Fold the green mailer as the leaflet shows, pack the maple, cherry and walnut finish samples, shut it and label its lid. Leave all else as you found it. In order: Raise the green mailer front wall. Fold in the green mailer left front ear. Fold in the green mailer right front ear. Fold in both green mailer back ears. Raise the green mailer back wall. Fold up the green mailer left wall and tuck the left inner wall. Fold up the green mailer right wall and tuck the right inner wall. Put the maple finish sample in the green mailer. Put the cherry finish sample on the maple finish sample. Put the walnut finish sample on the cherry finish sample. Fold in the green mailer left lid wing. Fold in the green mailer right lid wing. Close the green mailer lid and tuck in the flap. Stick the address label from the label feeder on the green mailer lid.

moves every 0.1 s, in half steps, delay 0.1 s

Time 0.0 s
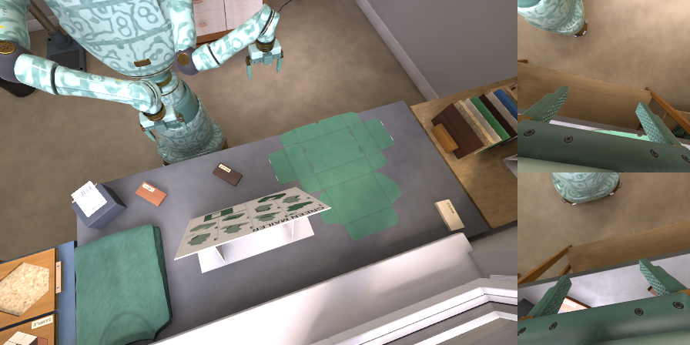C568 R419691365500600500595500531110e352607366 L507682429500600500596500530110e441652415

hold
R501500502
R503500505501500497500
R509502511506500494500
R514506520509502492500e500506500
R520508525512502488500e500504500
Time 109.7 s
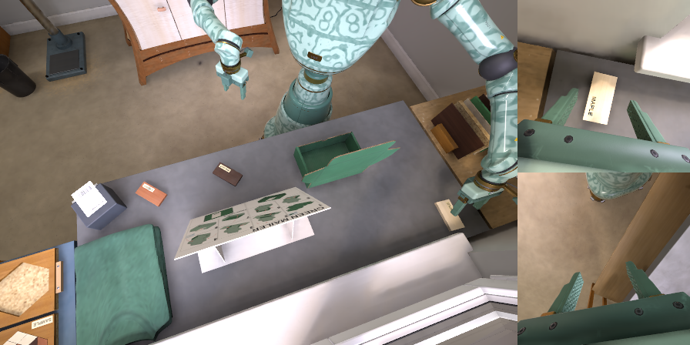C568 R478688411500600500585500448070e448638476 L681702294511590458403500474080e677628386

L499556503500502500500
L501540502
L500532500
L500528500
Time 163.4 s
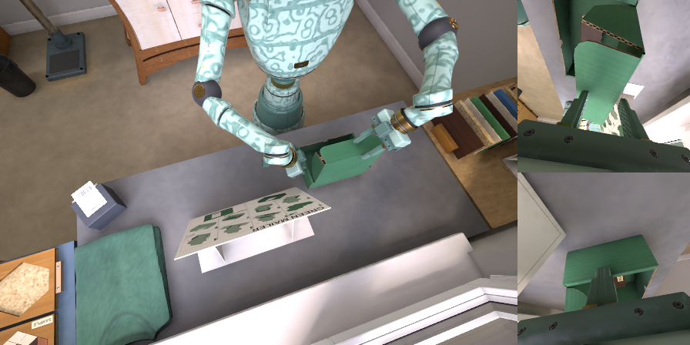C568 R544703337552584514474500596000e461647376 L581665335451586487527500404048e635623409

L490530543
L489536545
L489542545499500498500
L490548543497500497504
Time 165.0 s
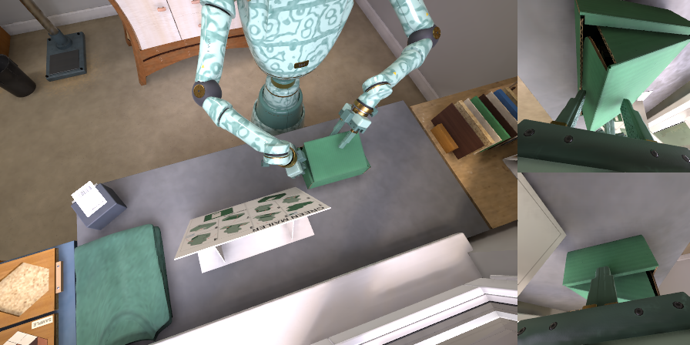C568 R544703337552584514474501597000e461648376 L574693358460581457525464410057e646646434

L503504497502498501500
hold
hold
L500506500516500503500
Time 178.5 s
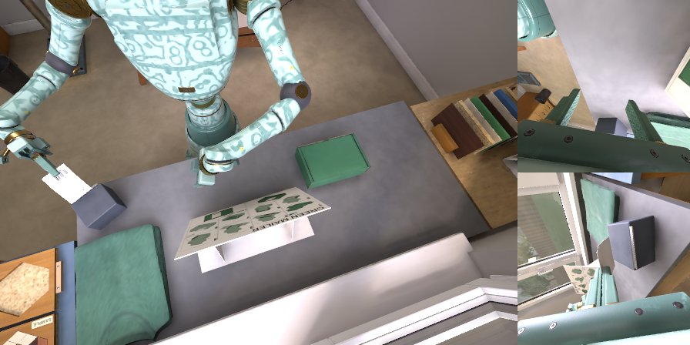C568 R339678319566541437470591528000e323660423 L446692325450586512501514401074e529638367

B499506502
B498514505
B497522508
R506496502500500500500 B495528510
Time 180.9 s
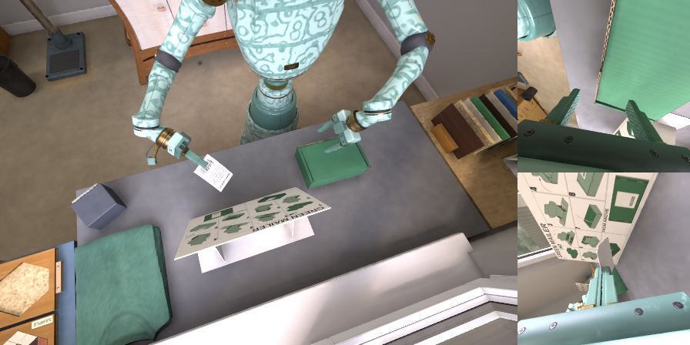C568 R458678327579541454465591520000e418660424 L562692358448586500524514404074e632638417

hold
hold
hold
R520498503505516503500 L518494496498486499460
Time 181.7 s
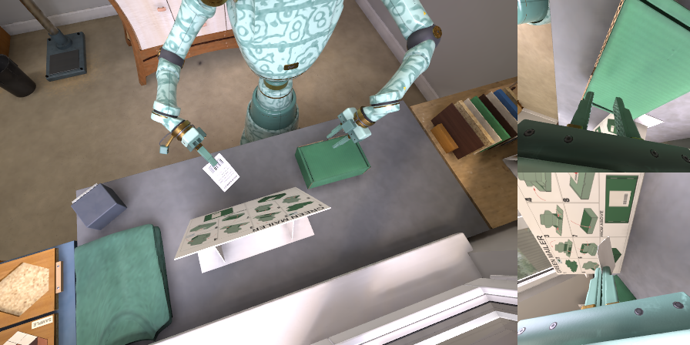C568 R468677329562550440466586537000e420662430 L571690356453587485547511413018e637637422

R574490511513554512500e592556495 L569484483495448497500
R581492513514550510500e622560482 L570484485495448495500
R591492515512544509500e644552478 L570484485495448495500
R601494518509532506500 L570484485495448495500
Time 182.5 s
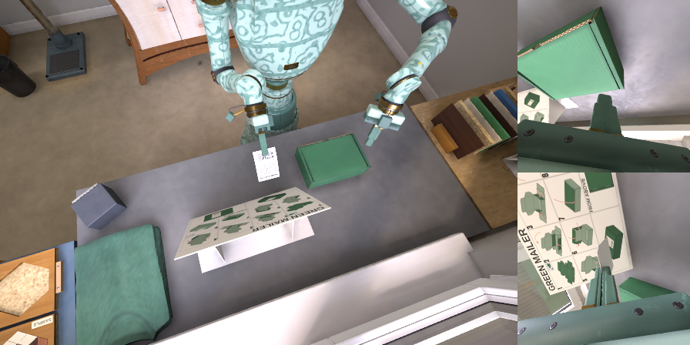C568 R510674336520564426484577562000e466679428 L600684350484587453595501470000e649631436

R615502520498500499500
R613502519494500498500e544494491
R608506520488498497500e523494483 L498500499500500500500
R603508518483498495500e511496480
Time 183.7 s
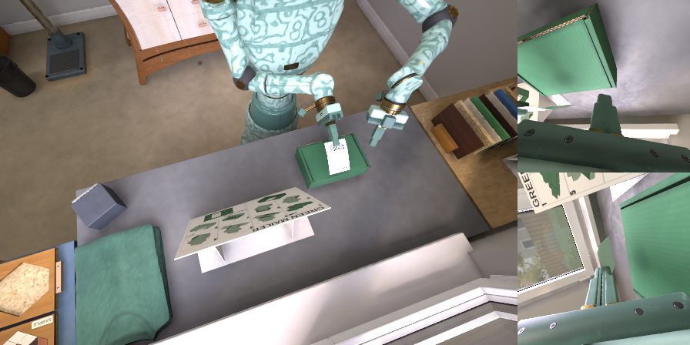C568 R569678346524534409491594533000e488675419 L602683350487587452597500474000e650631436

hold
R498516501
R497532503
R497534510
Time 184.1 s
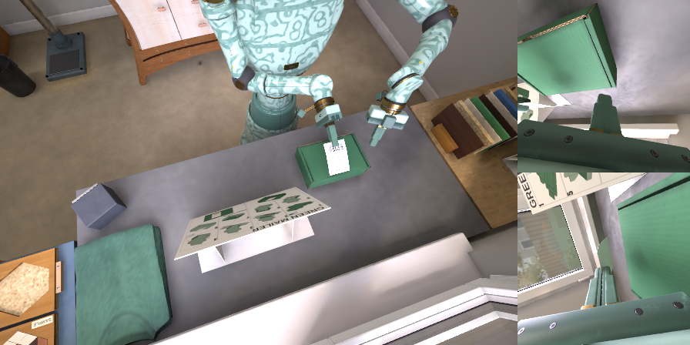C568 R568681347525534409491594533000e487675419 L602683349487587452597500474000e650631436

R496530515
R495526517
R495522517
R496522515
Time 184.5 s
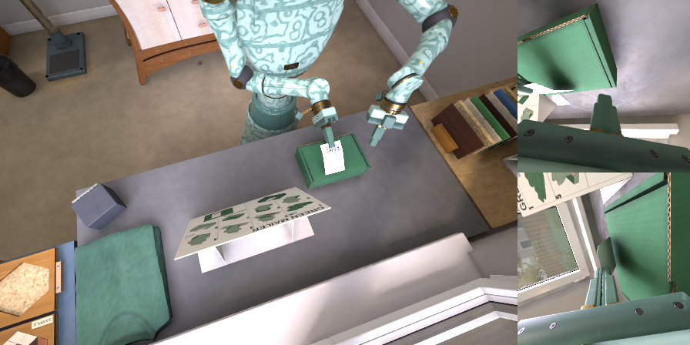C568 R568686349525534409491594533000e486676421 L602683350487587452597500474000e650631436

R495524513 L496500499
R495524511 L477504486
R497524512 L456510470
R497522510 L435518454
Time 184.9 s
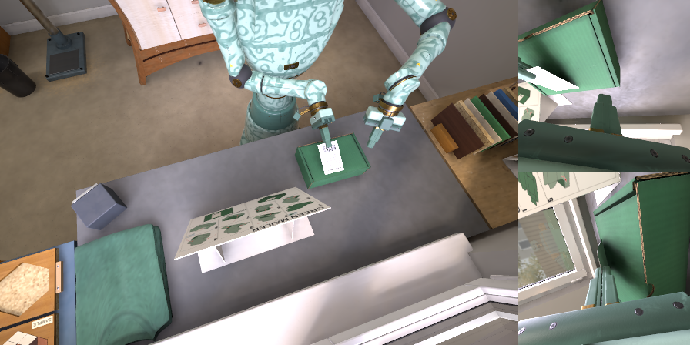C568 R567692353525534409491594533000e484677423 L599684347487587452597500474000e648632434

R498522508 L420522448
R498522506 L418526456
R498520506 L423530470
R499512504 L429532479
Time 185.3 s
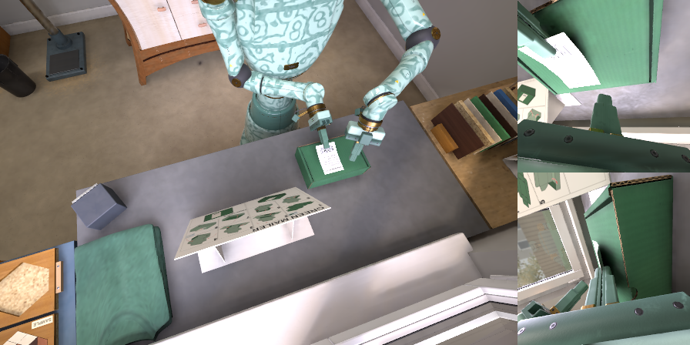C568 R566697354525534409491594533000e483677424 L584689338487587452597500474000e636637421

L438530484
L461528490
L482528497
L496528501
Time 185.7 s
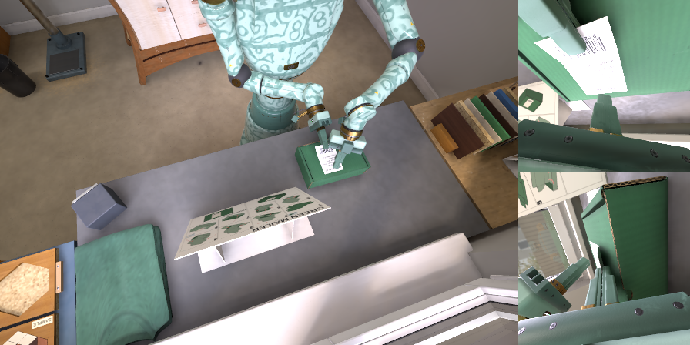C568 R566699354525534409491594533000e483677424 L571696333488587452597500474000e626642415

L499526502
L499516502
hold
L500510500
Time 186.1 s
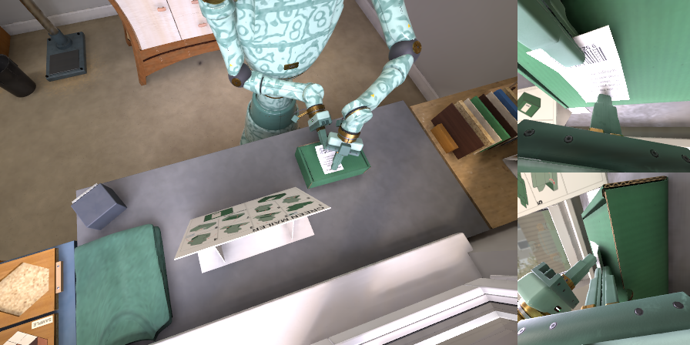C568 R566698354525534409491594533000e483677424 L571700334487586451597500474000e624644416

hold
R500498500500500500516
hold
R499502502
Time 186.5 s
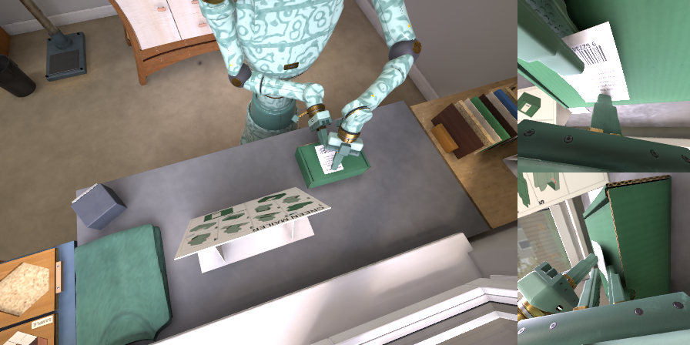C568 R566698354525533409491594532013e483677424 L571700334487586451597500474000e624644416

R499502502
R499500502
hold
R498498506
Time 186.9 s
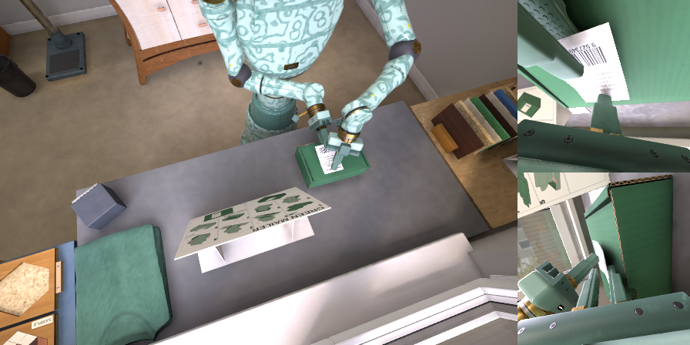C568 R566697354525533409491594532016e483677424 L571700334487586451597500474000e624644416

R494498521
R489498534
R486498540e482506522
R481494541500500500540
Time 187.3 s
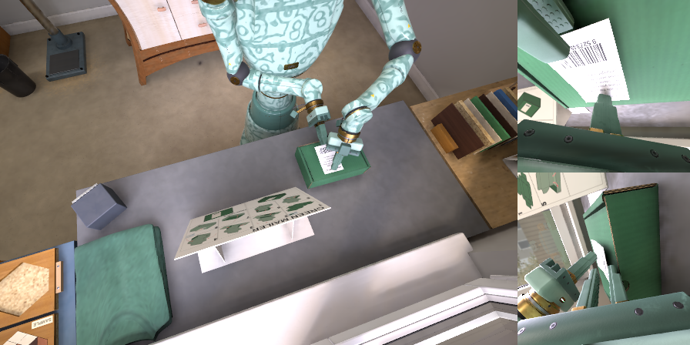C568 R565697360525534409491594533016e482678427 L571700334487586451597500474000e624644416

R464488528500500500540
R443480512500500500540 L499508502
R418470499500500500521 L499494504
R397460492 L497478512
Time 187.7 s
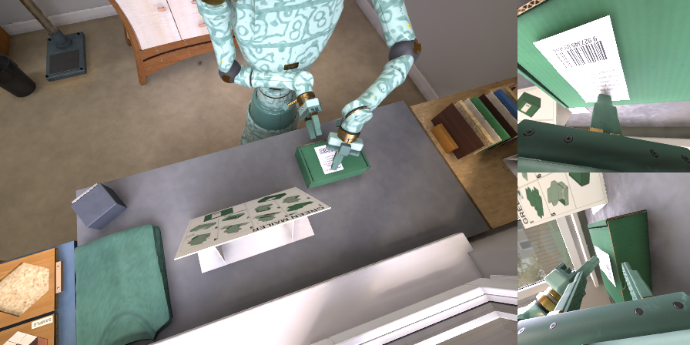C568 R555693365525535410491594533070e473679432 L571700334487586451597500474000e624644416

R389456490e399492500 L491474529
R393458491e402484495 L488486546
R416466490 L491502543
R440476493 L492514529
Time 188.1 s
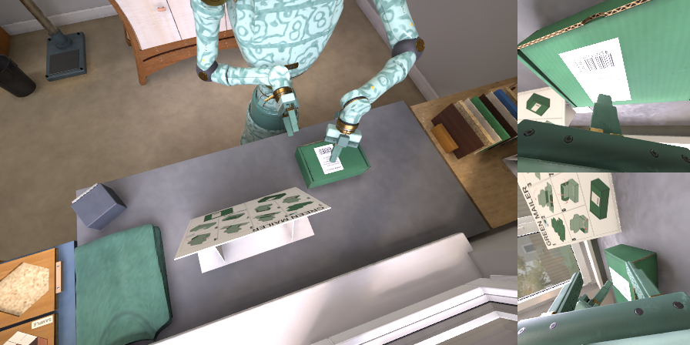C568 R531684363525535410491594534070e451677432 L569696341487586451597500474000e627644418

R468486496 L496524515
L498522506
R498500499 L498498506e504494499
L497476512
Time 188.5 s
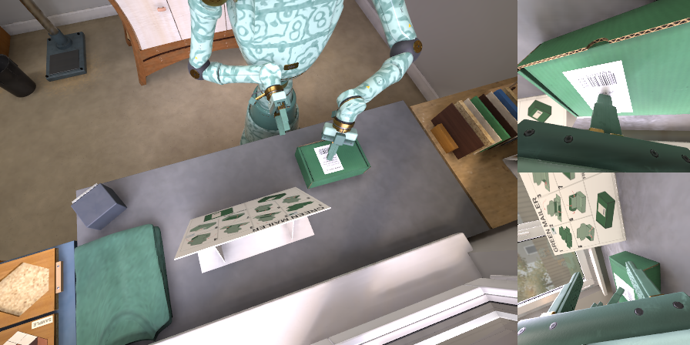C568 R526682362525535410491594533070e443675432 L568700344487587452597500474000e627646420

L492474531
L487488548
L489504543
L492514529
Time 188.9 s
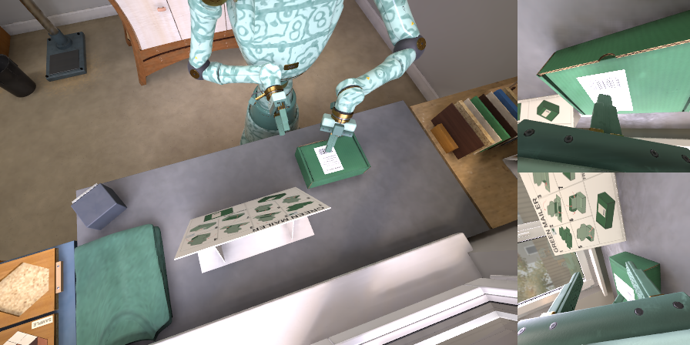C568 R525682362525534409491594533070e443675432 L566696351487586451597500474000e630645422

L496522515
L498522508
L499494502
L501462502500498500540
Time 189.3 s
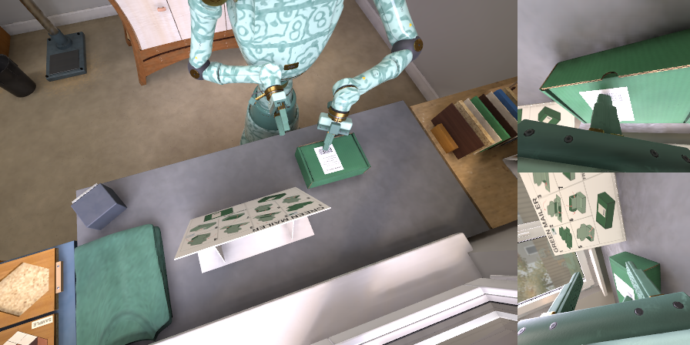C568 R525682362525534409491594533070e443675432 L565700354487587452597500474000e630648424

L518446509500498500540
L541444519500500500540
L565452529500502500533
L584460536
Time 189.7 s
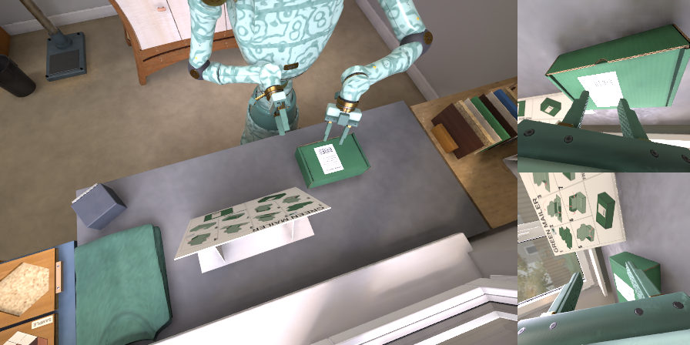C568 R525682362525534409491594533070e443675432 L571688357487586451597500475061e635643426

L591464538
L591466540
L589468540
L584470536
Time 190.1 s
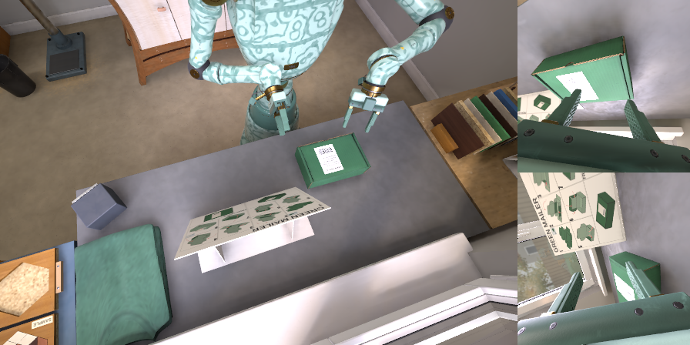C568 R525682362525534409491594533070e443675432 L591681366487586451597500475070e650634440

L567474530
L546482520
L524492510
hold
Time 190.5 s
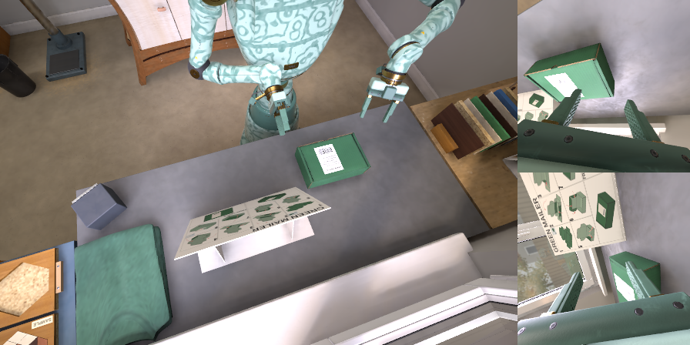C568 R525682362525534409491594533070e443675432 L604676372487586451597500475070e658625453

hold
hold
L500498500
hold
R502498501
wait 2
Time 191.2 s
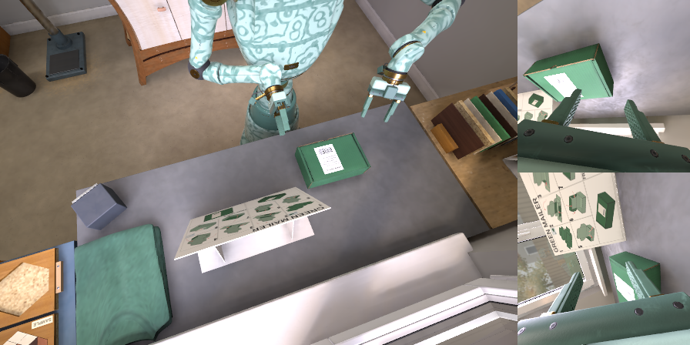C568 R525682362525534409491594533070e444675432 L604676372487587452597500475070e658624454

hold
hold
hold
hold
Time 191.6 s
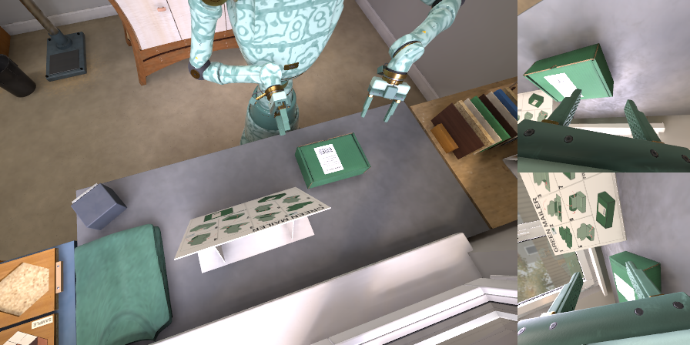C568 R526682362525534409491594533070e444675432 L604676372487587452597500475070e658624454

hold
hold
hold
hold
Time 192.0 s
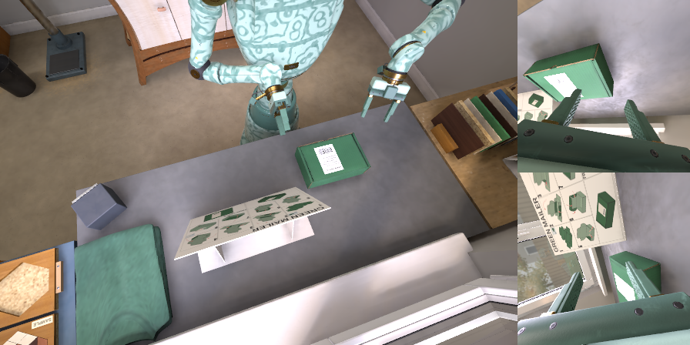C568 R526682362525534409491594533070e444675432 L604676372487587452597500475070e658624454

done
